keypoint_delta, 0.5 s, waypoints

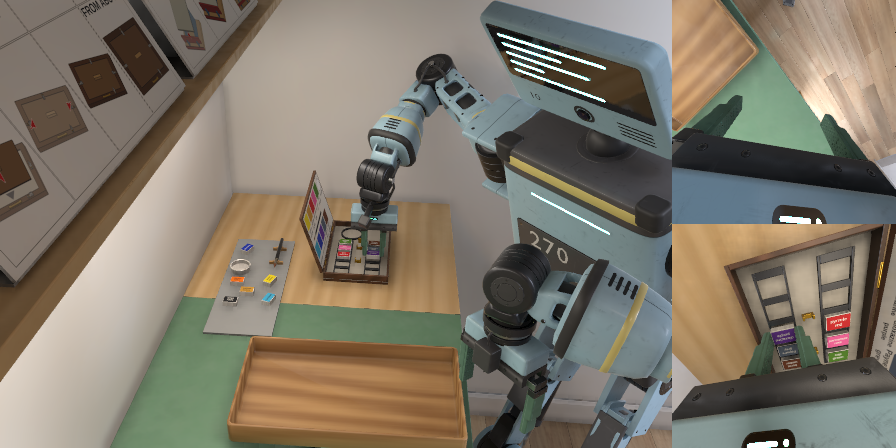R 99 912 1401, 1 100 2, -99 0 10, 31. L 234 705 701, 0 100 0, 56 0 -83, 110. Base. Camera 949, 0 51 86, 100 -1 0

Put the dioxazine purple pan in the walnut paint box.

R500510501470500503531499497 L500500500 B500500500
